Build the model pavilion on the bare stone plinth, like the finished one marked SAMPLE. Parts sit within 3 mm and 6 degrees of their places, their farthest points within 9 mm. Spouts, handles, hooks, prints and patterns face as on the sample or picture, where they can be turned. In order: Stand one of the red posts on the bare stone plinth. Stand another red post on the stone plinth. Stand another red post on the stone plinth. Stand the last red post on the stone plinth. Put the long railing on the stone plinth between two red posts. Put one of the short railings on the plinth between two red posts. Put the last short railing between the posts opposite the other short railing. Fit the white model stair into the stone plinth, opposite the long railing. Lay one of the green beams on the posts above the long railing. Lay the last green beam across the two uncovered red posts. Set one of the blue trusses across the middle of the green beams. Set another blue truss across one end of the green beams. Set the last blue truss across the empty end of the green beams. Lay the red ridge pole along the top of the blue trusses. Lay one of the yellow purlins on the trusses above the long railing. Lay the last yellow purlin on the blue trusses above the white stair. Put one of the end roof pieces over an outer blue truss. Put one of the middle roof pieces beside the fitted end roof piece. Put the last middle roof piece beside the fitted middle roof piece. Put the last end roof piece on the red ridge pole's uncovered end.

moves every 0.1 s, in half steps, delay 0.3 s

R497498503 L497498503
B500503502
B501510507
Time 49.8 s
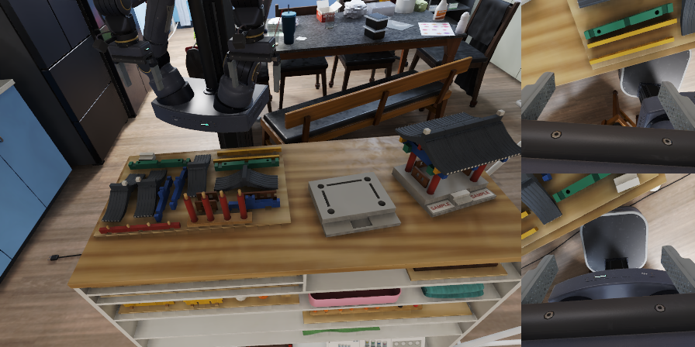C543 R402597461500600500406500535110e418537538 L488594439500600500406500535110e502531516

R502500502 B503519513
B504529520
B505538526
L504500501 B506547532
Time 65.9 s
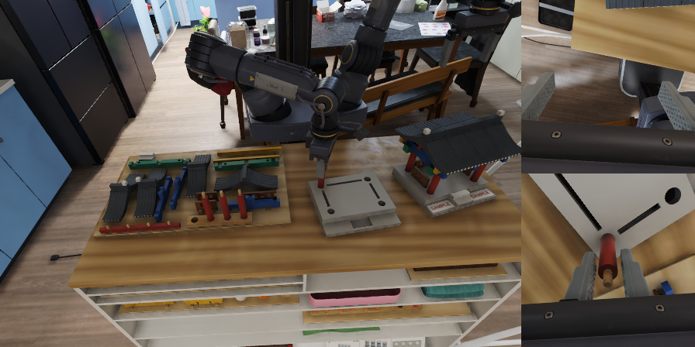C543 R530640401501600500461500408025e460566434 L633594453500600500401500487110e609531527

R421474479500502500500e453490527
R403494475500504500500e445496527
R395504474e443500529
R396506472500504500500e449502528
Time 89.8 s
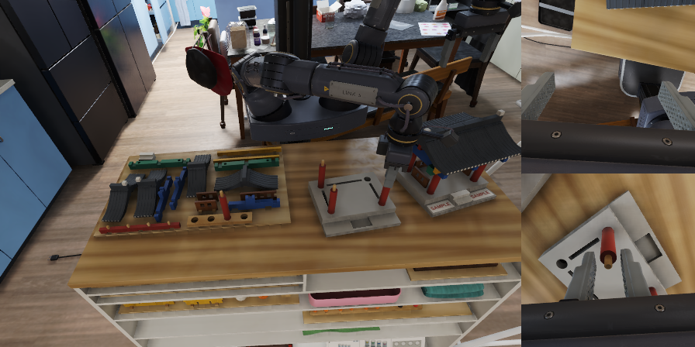C543 R568633382500600500462500408025e504579428 L633594453500600500401500487110e609531528

R408472499500502500500
R396488498e402478498
R392498498500504500500e400484501
R392502498500504500500e402486508
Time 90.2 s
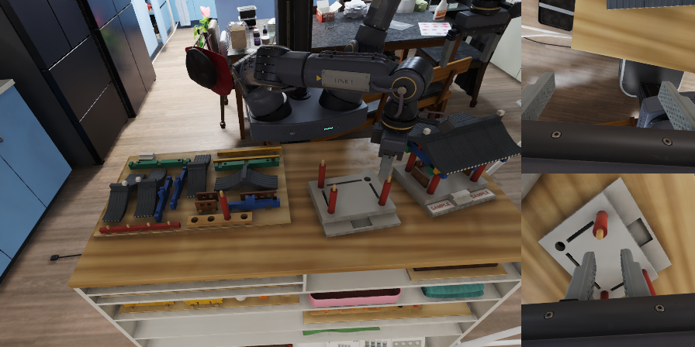C543 R561625382500600500462500408025e498574428 L633594453500600500401500487110e609531528

R392502500500504500500
R392502500502504500500
R392502498
R390502497500504500500e421492526
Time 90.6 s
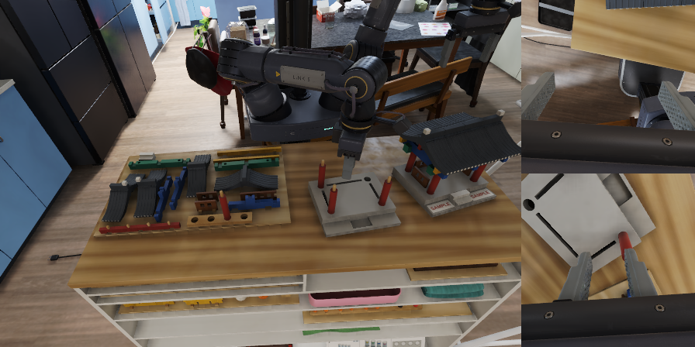C543 R536624381500600499459499409033e472568430 L633594453500600500401500487110e609531528

R392502498500504500500e427494527
R394502498500504500500e434494531
R396502498500504500500e440494532
R394502500e444494533
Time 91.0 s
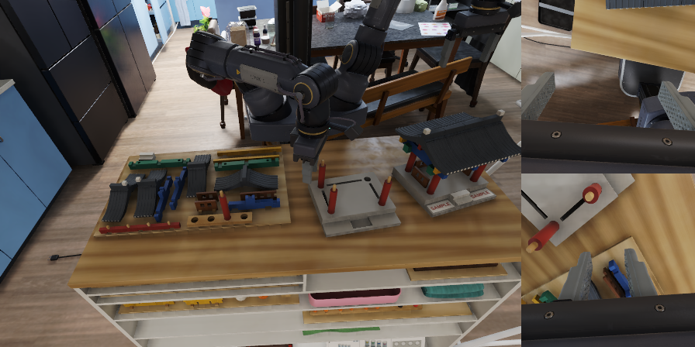C543 R516624380500600500457500410033e459566434 L633594453500600500401500487110e609531528

R394502498500504500500e448496532
R394504498e453498531
R398504499500504502500e459500530
R406502499e466502527
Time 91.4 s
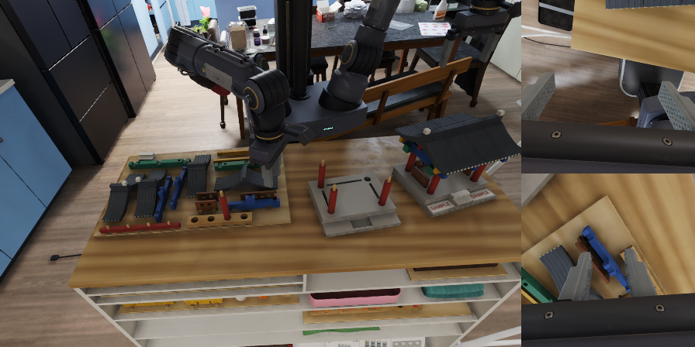C543 R493625380500600500455500411033e445564442 L633594453500600500401500487110e609531527

R429500499
R447500501
R467498501
R480498500
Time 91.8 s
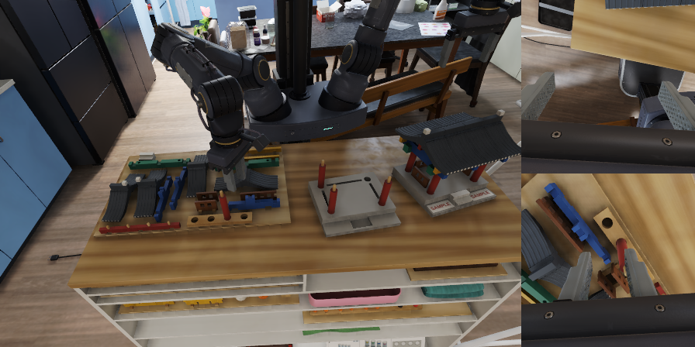C543 R472626379500600500452500412033e435564449 L633594453500600500401500487110e609531527

hold
hold
hold
hold
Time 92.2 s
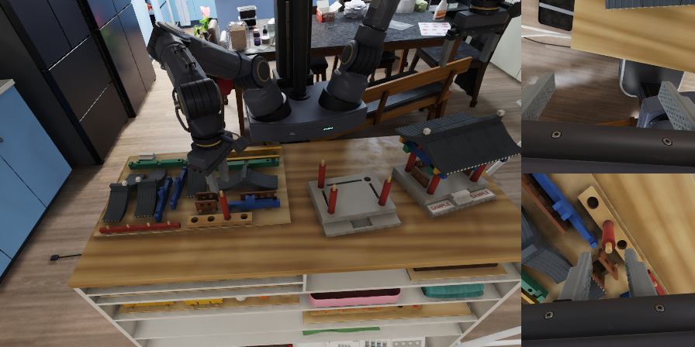C543 R463626379500600500453500412033e433564451 L633594453500600500401500487110e609531527

hold
R502500502
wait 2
R502498502
hold
R502500502
R500510502
R500524502
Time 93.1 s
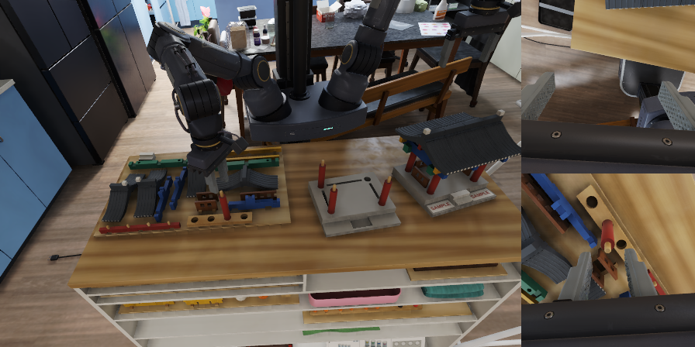C543 R463627379500600500452500412033e433564451 L633594453500600500401500487110e609531527

R500546502
R500564502
R500574502e486532487
R502570502e486534487
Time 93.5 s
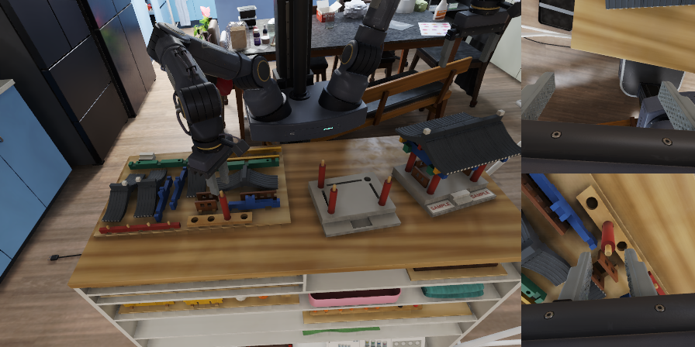C543 R463629379500600500452499412033e433565451 L633594453500600500401500487110e609531527

R500556502
R500544502
R500526502
R502514502
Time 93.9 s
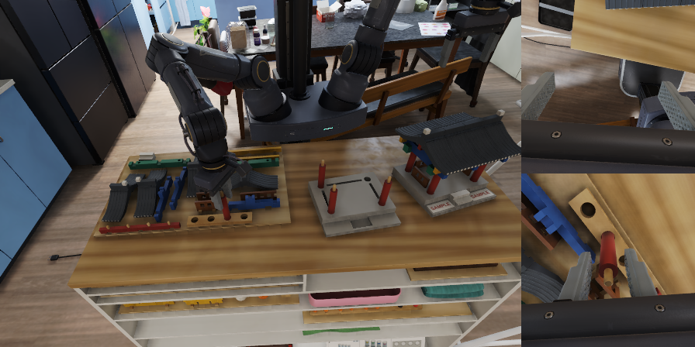C543 R463644379500600500452500412033e430571448 L633594453500600500401500487110e609531527

R502506502
hold
R500498502
R500496502500500500466
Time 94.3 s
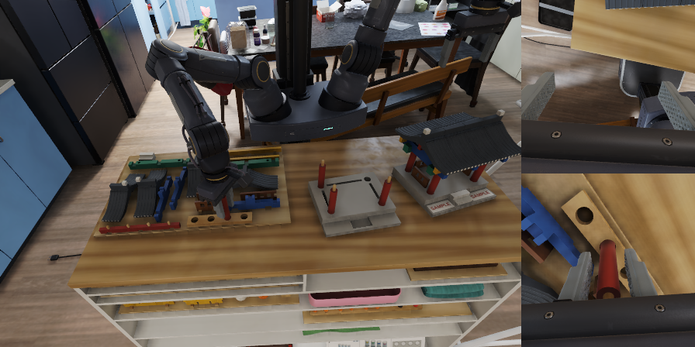C543 R463651379500600500452500412033e429573447 L633594453500600500401500487110e609531527

hold
hold
hold
hold
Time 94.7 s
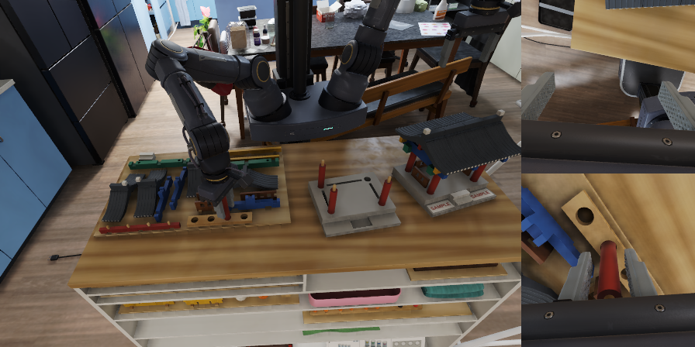C543 R463651379500600500452500412033e429574447 L633594453500600500401500487110e609531527

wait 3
R500486502
R500474502
R502468502
R507466504
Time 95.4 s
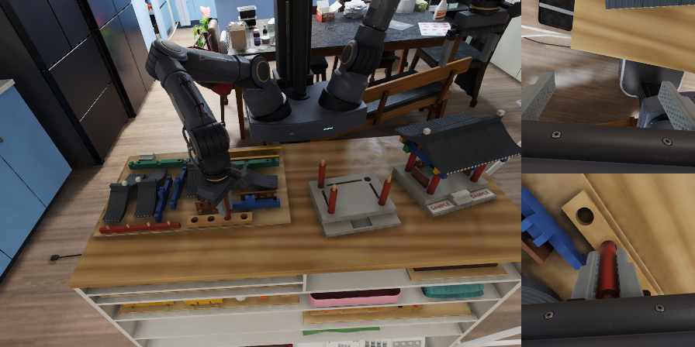C543 R463651379500600500452500412016e429574447 L633594453500600500401500487110e609531527

R527452508
R548444514e516478501
R573444522
R590456527
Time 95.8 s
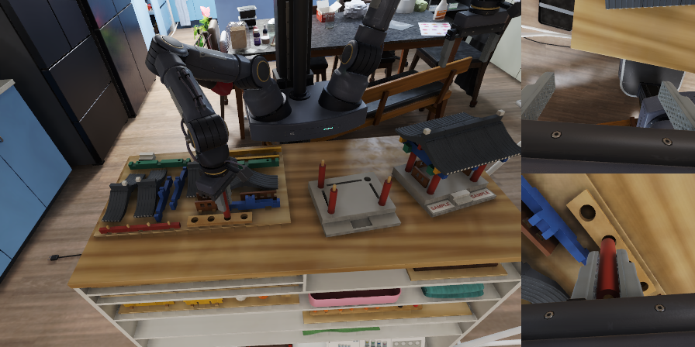C543 R464645379500600500452500412016e430571448 L633594453500600500401500487110e609531527

R598462529500498500500
R600466529500496500500e539486482
R600466529500496498500e541492478
R598468529500496498500e543492479
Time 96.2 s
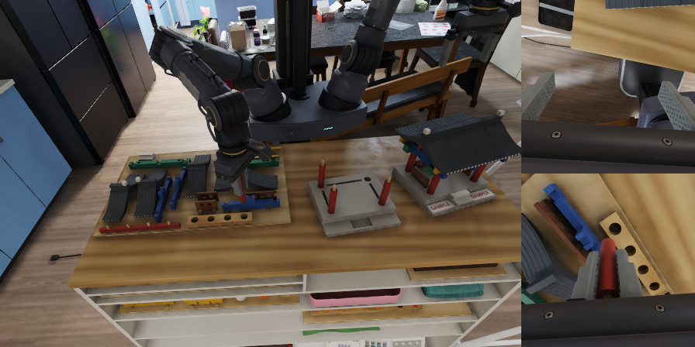C543 R478634382499600500452499412016e436565448 L633594453500600500401500487110e609531527

R602466530500496500500e552490476
R602466530500496500500e556492475
R602466530500496500500
R600466529500496498500
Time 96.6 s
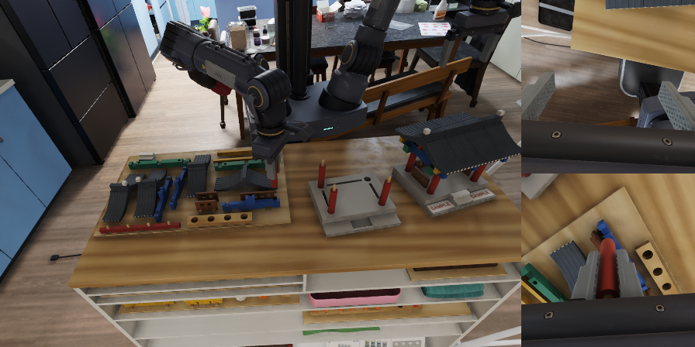C543 R500627388500600500455500411016e445562444 L633594453500600500401500487110e609531527

R600466529500496498500
R600466529
R601466527500496500500e576502481
R599466527500496500500e579506482
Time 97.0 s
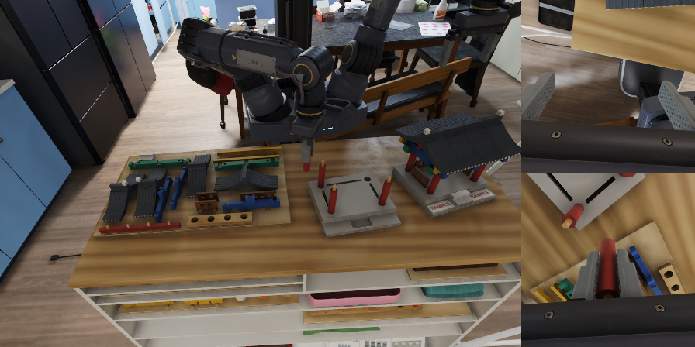C543 R521620394499600500457500409016e457560439 L633594453500600500401500487110e609531527

R600468529500496500500e584506487
R598474529e585506493
R588500527
R575528522
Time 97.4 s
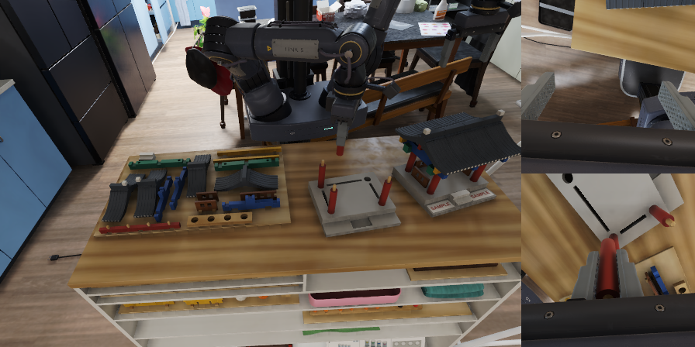C543 R543613400499600500460500408016e474560435 L633594453500600500401500487110e609531528

R550564515
R523592509
R503604503e493542474
R498596502
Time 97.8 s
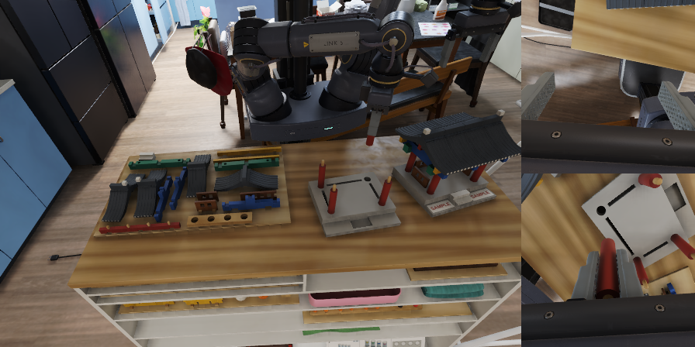C543 R562613405499600500461500408016e490562434 L633594453500600500401500487110e609531528

R498574502
R498554502
R498534502
R498520502
